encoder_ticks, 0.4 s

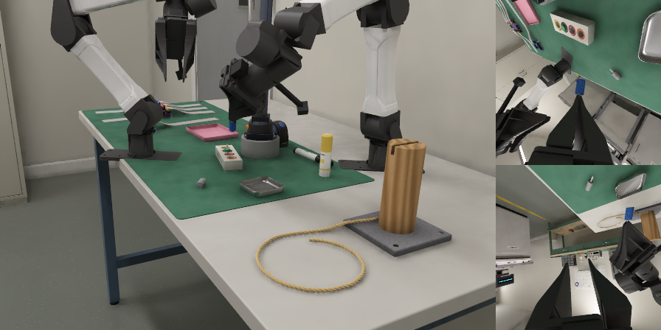R joints 87 -42 119 78 146 57, 187 -173 222, 84 19 -51, -25 97 -6, 34. L joints 45 8 103 43 39 -15, 221 -40 147, -35 -75 -57, 84 3 -55, 2. Camera 1181 83 372, -94 -9 -32, -10 99 2
3037,1575,3405,2931,3708,2698,34,2564,2139,3215,2533,2496,1876,2

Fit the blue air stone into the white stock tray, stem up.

3048,1544,3395,2976,3709,2709,34,2686,2130,3225,2541,2632,1805,0
